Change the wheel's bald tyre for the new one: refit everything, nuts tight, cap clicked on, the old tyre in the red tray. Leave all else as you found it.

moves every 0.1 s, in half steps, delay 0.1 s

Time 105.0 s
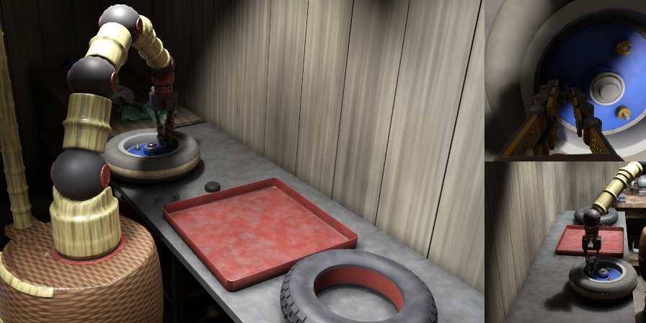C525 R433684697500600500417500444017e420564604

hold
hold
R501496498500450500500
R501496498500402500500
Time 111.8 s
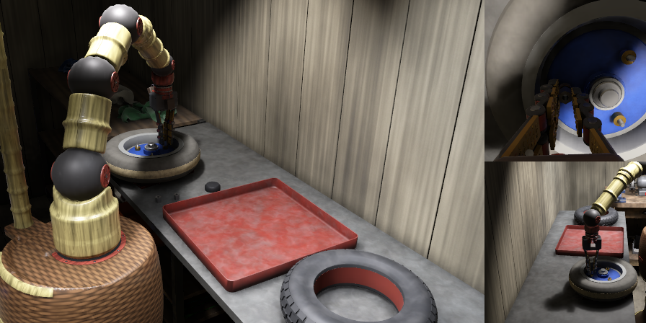C525 R433684697500600500442500419016e420564604

R501496498500384500500
R501496498500382500500
R501496498500382500500
R501496498500382500500
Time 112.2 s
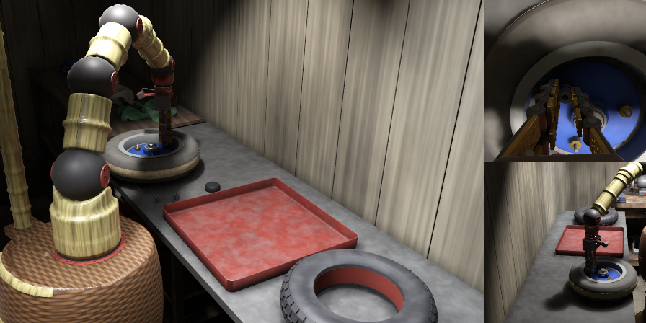C525 R433683697500600500525500403016e420564604

R501496498500382500500
R501496498500382500500
R501496498500382500500
R501496498500382500500
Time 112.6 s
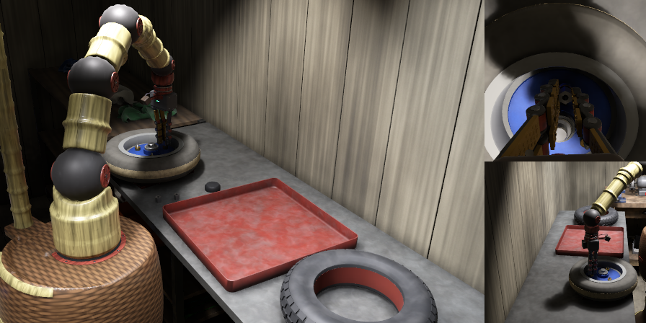C525 R433683697500600500590500456016e420564605

R501496498500382500500
R501496498500382500500
R501496498500382500500
R501496498500382500500
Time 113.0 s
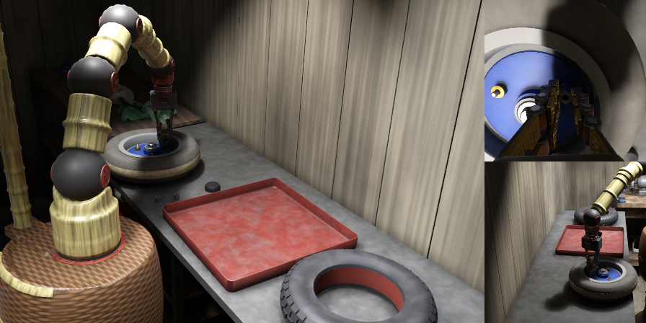C525 R433683697500600500591500541016e420564605

R501496498500382500500
R501496498500382500500
R501496498500382500500
R501496498500382500500
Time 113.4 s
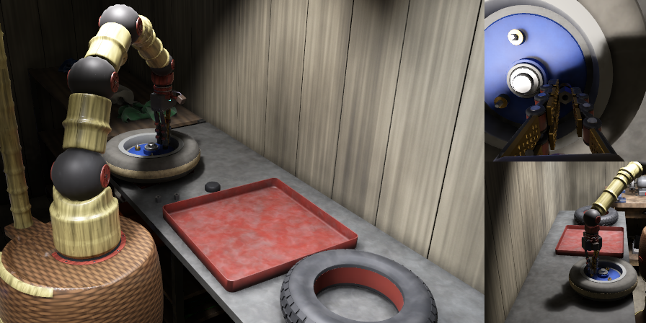C525 R433683697500600500527500596016e420564604

R501496498500382500500
R501496498500382500500
R501496498500382500500
R501496498500382500500
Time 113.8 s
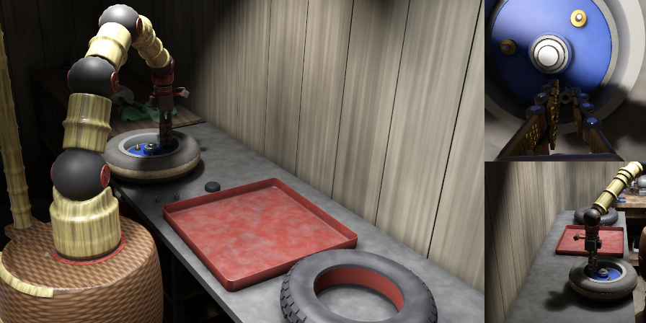C525 R433683697500600500444500583016e420564604

R501496498500390500510
R501496498500430500509
R501496498500474500500
hold
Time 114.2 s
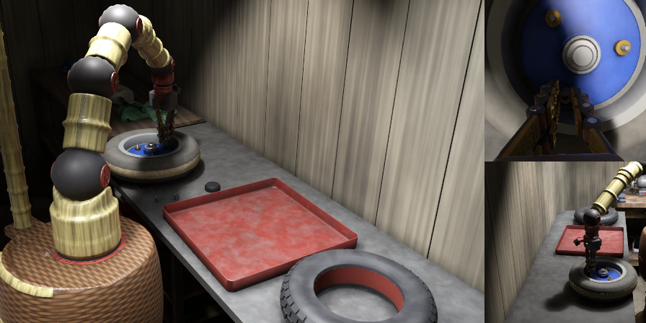C525 R433683697500600499410501543019e420564605

hold
hold
R500494496502506501500
R500496496502548501500
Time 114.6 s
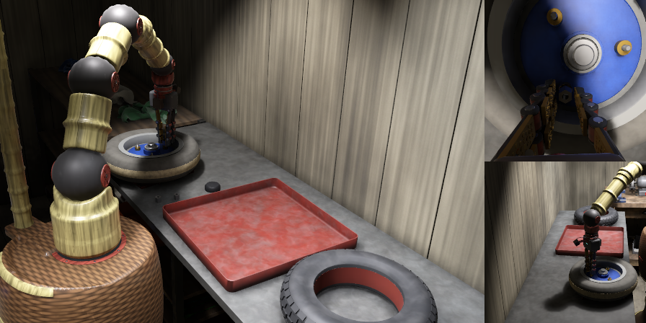C525 R433683697500600500411500545025e420563604

R500496496500592500500
R499498497500612500500
R499498497500616500500
R500498496500616500500
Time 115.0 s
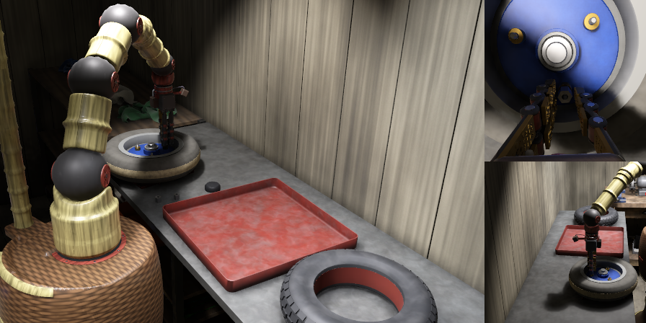C525 R433683697500600500466500594025e420563604

R500496496500616500500
R501496498500618500500
R501496498500618500500
R500496496500616500500
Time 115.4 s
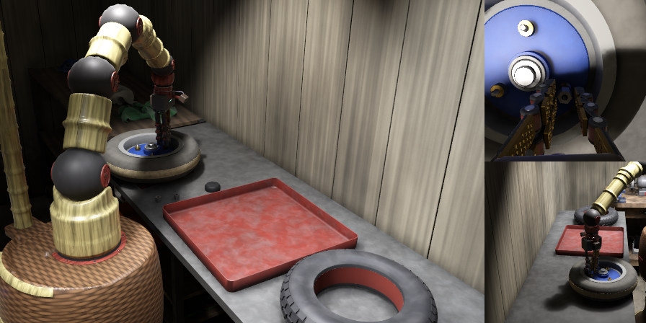C525 R433683697500600500551500586025e420564604

R500496496500616500500
R499496497500616500500
R499496497500616500500
R499496497500618500500
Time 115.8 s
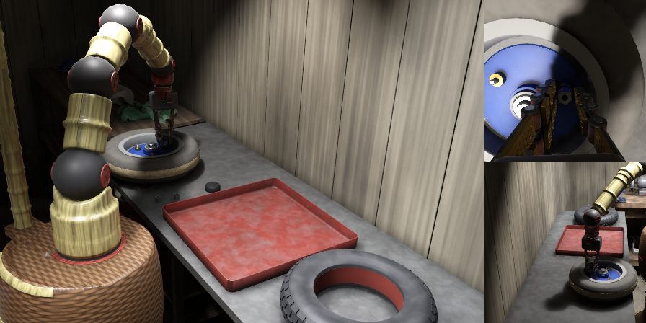C525 R433683697500600500599500517025e420564604

R500496496500618500500
R502496497500616500500
R502496497500616500500
R499496497500616500500
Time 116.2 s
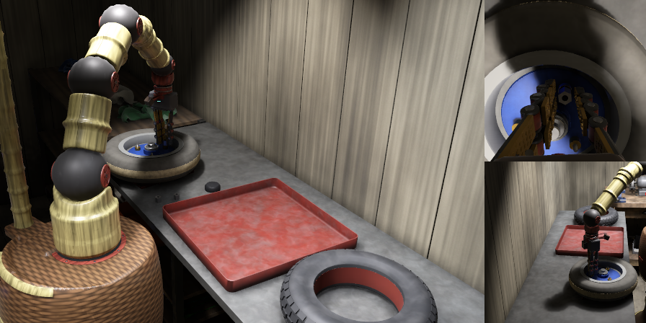C525 R433683697500600499576499435025e420564604

R499496497500616500500
R499496497500616500500
R500496496503618499500
R500496496501618498500
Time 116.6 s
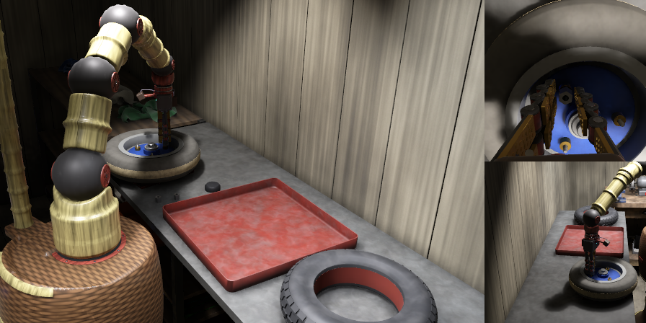C525 R433684697500600500499500400025e420564604

R499494497500616500500
R501496498500616500500
R501496498502608501475
R500496496502568501500
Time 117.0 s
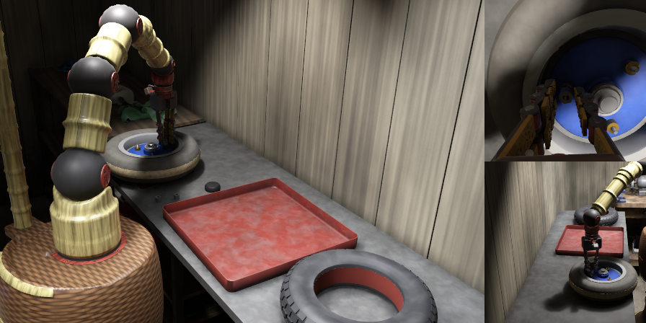C525 R433683697500600500424500435025e420564604

R500496496500524500500
hold
R499496497500500500500
R501496498
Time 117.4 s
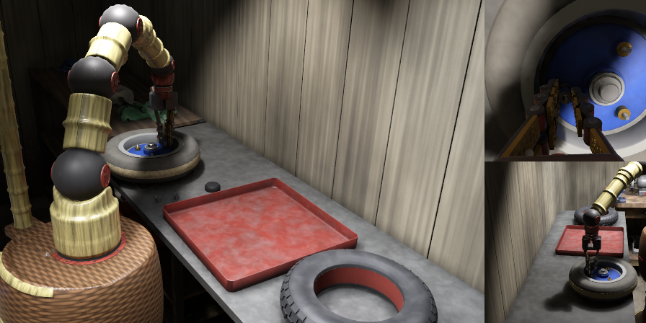C525 R433683697500600499418500443017e420564604

hold
hold
hold
hold
R501496498501454498500
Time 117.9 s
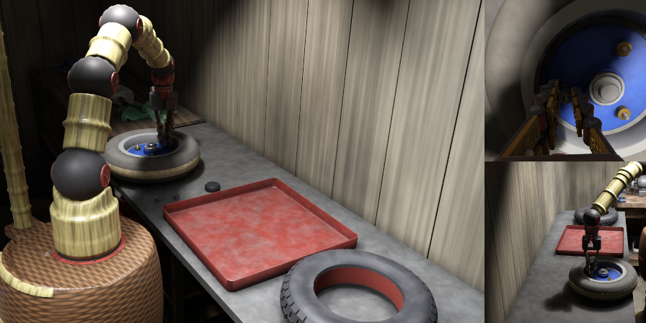C525 R433683697500600499418500443016e420564605

R501496498500406500500
R501496498502388501500
R501496498502388501500
R501496498500386500500
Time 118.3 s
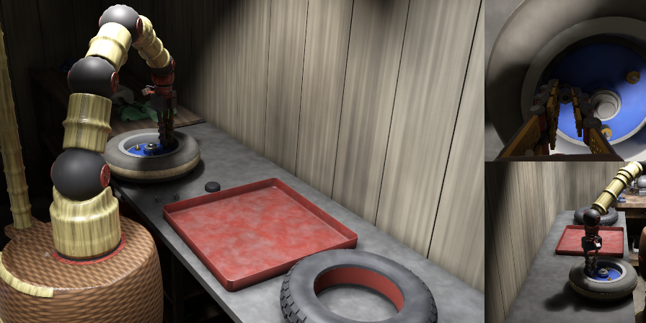C525 R433683697500600500469500405016e420564605

R501496498500386500500
R499496497502388501500
R499496497500388500500
R501496498500388500500
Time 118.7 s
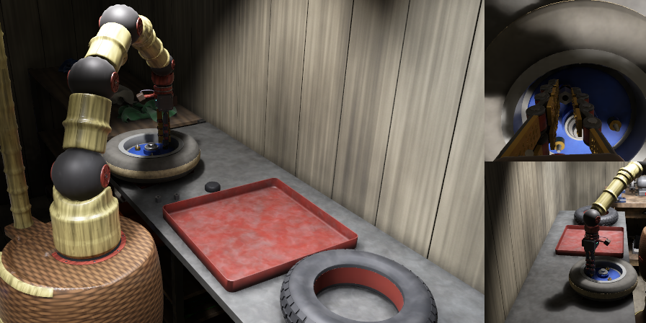C525 R433683697500600500550500414016e420564604

R501496498500388500500
R502496497500388500500
R502496497500388500500
R502496497500388500500
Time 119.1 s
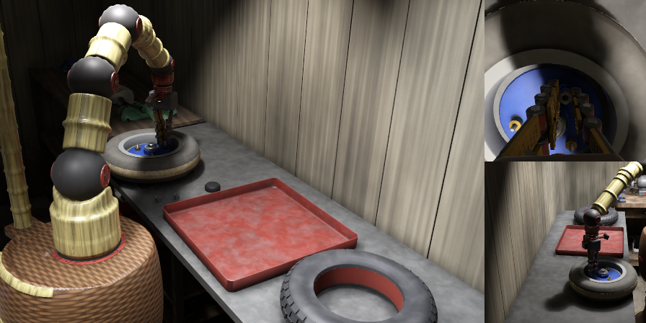C525 R433683697500600500598500480016e420564604

R502496497500386500500
R502496497500386500500
R502496497500388500500
R502496497500388500500
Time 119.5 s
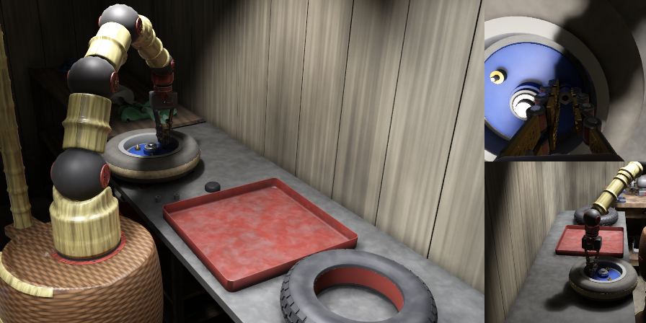C525 R433683697500600500580500560016e420563604

R502494497500388500500
R502492497500388500500
R502490497500396500500
R502490497500434500500
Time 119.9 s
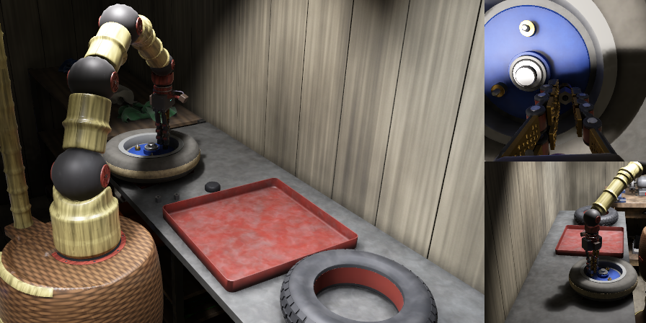C525 R433683697500600500510500600016e420563604

R501494498500476500500
hold
hold
R501478498
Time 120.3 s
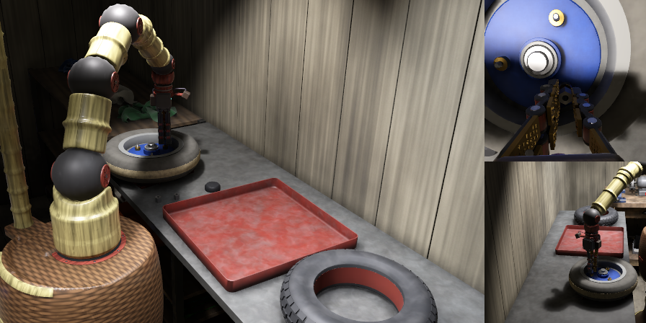C525 R433683697500600499490501600016e420563604

R503462495
R508452484501502498500
R513458468500508500500
R525470447500522500500
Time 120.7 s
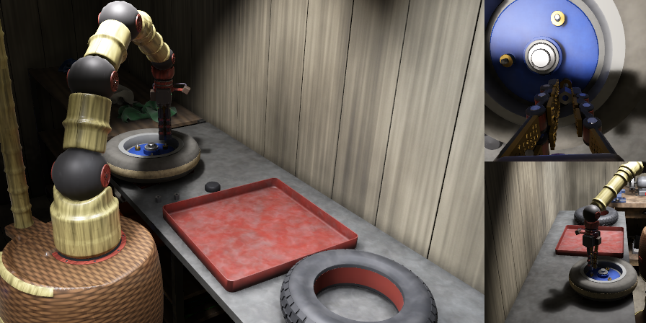C525 R434676695500600500491500600016e420558600

R539488428500538500500
R547496414500552500500
R550496406500564500500
R552496403497572501500
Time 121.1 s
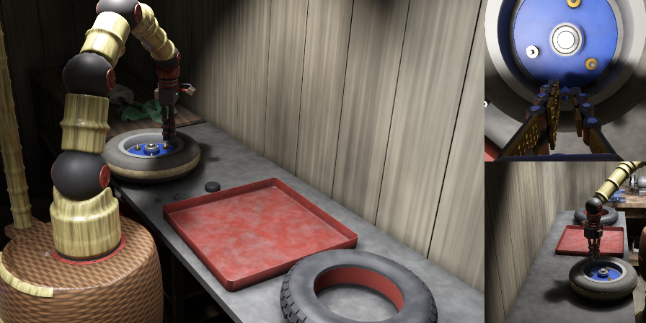C525 R442674680500600501523499597016e423550587

R552496403497576501500
R552498403498578499500
R551498405498580499500
R545500415498572499500
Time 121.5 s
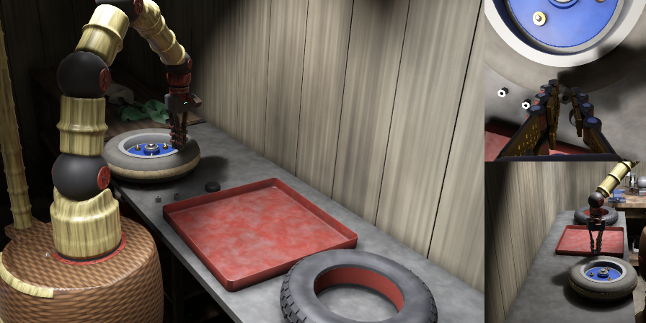C525 R454674659500600501572500569016e426543574

R539502428498562499500
R530514443498552499500
R521528457498544499500
R514546473498542499500
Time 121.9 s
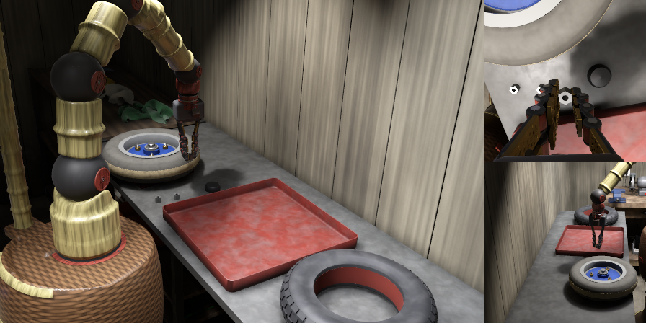C525 R461676645500600500595500531016e428542569

R508562486500546500500
R502580492500550500500
R500590496500554500500
R500582496502546501500
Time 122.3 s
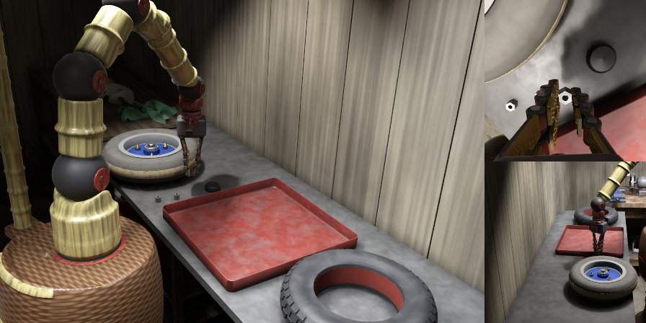C525 R463692642500600499600500495016e433549577

R499564497503532499500
R499540497503516499500
R499524497
R499508497
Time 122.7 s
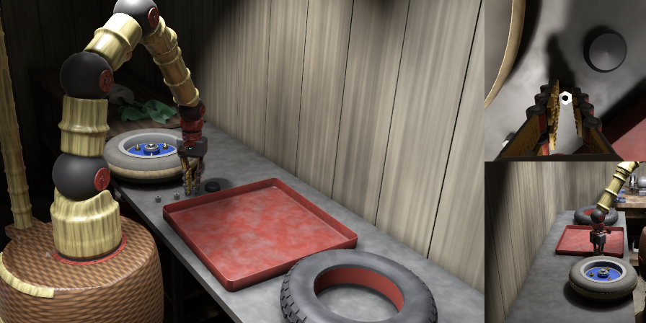C525 R462705642500600500597500475016e435554582

R500504496500500500500
hold
hold
R501498498
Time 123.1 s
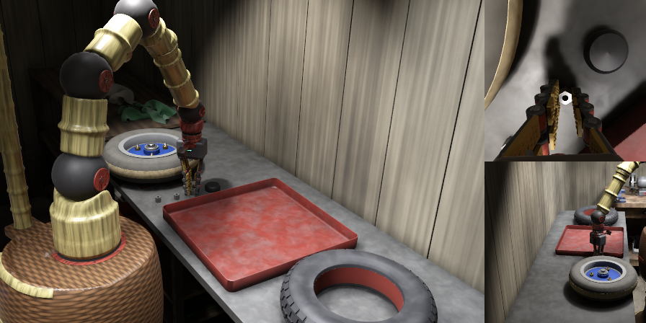C525 R462705642500600500597500475016e435554582

hold
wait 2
R499496497
hold
hold
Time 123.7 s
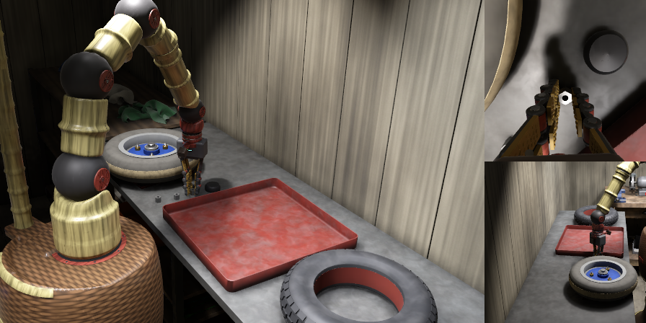C525 R463705643500600500597500475016e435554582

hold
hold
R502496497500500500511
hold
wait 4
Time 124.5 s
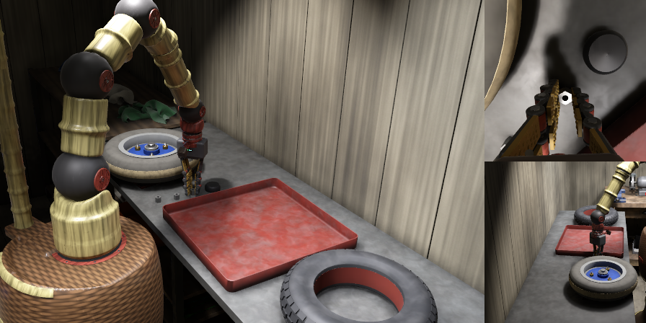C525 R463705643500600500597500475020e435554582

hold
R499498497
hold
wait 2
R499482497
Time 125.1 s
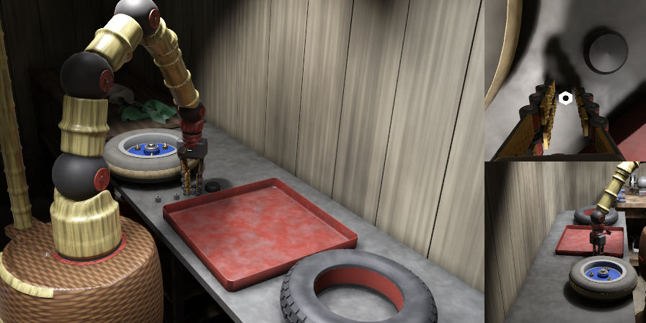C525 R463705643500600500597500475027e435554582

R499464495500500500540
R499436495500504500540
R499416497500508500540
R498410499500512500540
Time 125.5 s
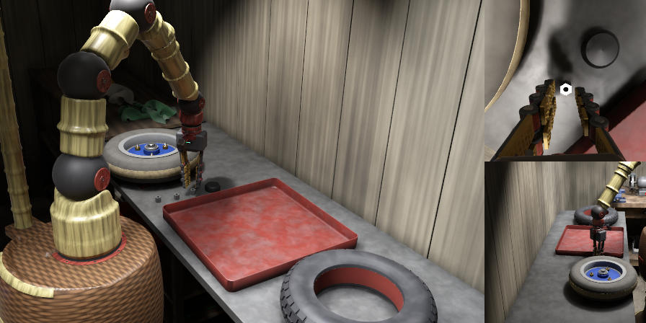C525 R462693642500600500596500472031e432548575

R497418501500516500500
R493430508500518500500
R486444515500516500500
R477458523500516500500
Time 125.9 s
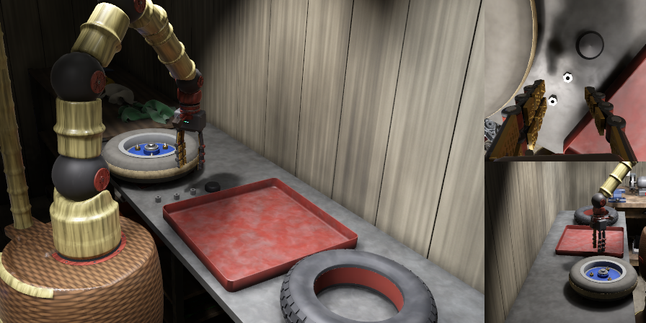C525 R461678644501600500592500461064e428542569

R469470532499518502500
R458482542499520502500
R450490552500524500500
R441496562500530500500
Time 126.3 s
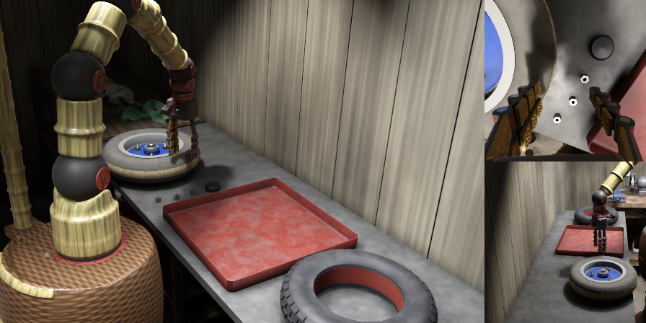C525 R452674654501600499585499447067e425543573

R434496570502534501500
R429496574502534501500
R428496576502534501500
R428496576502532501500
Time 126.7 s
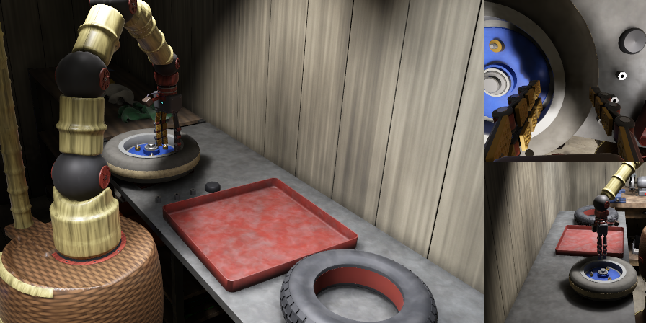C525 R437675671501600499569499427067e420547584

R430496572502528501500
R438496563502522501500
R450500552502516501500
R469508532503510502500
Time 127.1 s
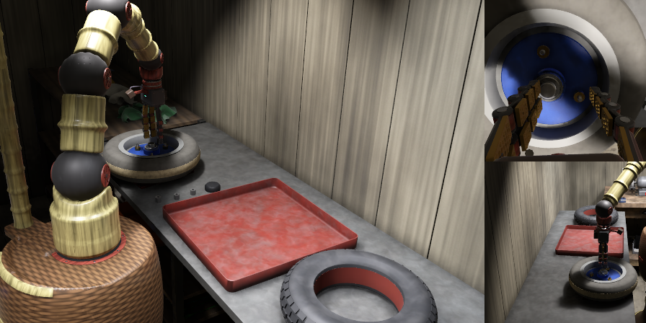C525 R424675685501600499555498416068e415553594

R486516512
R497510501
hold
hold
